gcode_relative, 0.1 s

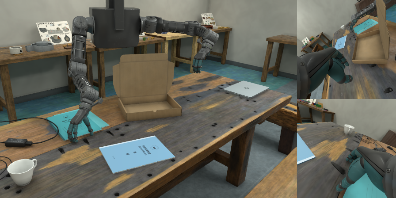R 717 -349 16, 28 11 -95, 51 -86 5, 87, tips 16 -6 125, 21 94 126, 4 97 125, -12 100 122. L 518 394 252, -1 0 -100, -53 85 0, 34, tips 15 -22 125, 21 -71 126, 4 -71 125, -13 -72 121. Base. Camera 1940 -470 711, -87 33 -38, 35 94 3

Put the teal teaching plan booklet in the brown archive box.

T1 G91 G1 X-1.3 Y-0.3 Z1.0 A0.0 B0.0 C0.0 S84.8
T1 M100 (thumb) 0.0 -1.9 0.1
T1 M100 (index) 0.0 1.5 0.2
T2 G91 G1 X0.0 Y0.0 Z0.0 A0.0 B0.0 C0.0 S33.5
